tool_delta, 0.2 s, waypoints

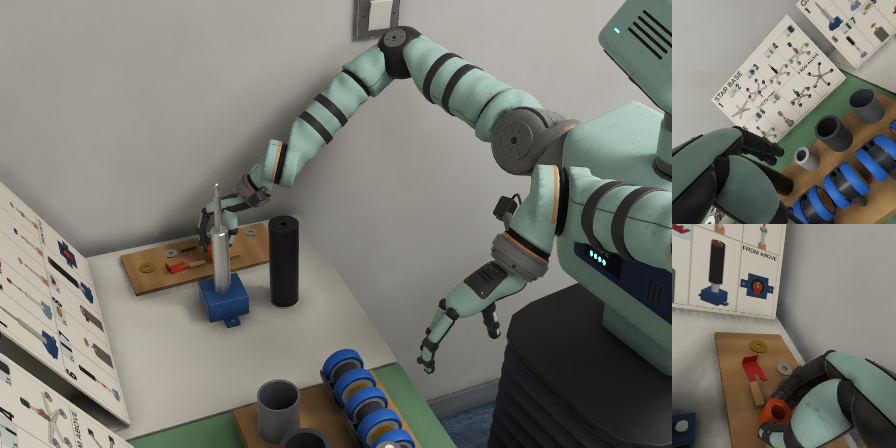R -197 835 1144, -14 93 -35, -93 0 38, 19, tips 13 23 104, 18 55 105, 3 55 106. L 162 618 666, 0 100 0, 87 0 50, 81, tips 13 10 103, 18 -89 104, 3 -89 105. Base. Camera 873, 2 56 83, 100 -3 0

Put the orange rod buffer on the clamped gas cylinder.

R515500462501500499485t501509498i500495499m500495498 L500500500
